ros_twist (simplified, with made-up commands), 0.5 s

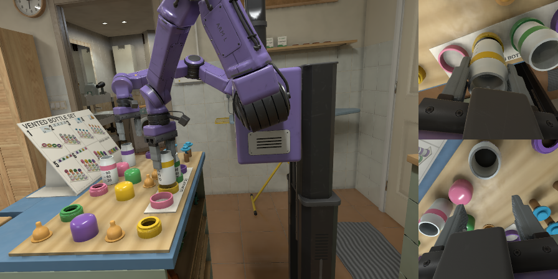R 566 -170 155, 0 0 -100, -56 -83 0, 70. L 356 84 113, 0 0 -100, -49 -87 0, 54. Base. Camera 137 784 344, 10 -97 -23, -99 -8 -8

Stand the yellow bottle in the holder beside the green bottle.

right_twist: {linear: {x: 0.057, y: -0.050, z: -0.035}, angular: {x: 0.00, y: 0.00, z: -0.03}}
right_gripper: {position: 0.070}
left_twist: {linear: {x: 0.000, y: 0.000, z: 0.000}, angular: {x: 0.00, y: 0.00, z: 0.00}}
left_gripper: {position: 0.044}
cmd_vel: {linear: {x: 0.000, y: 0.000}, angular: {z: 0.000}}
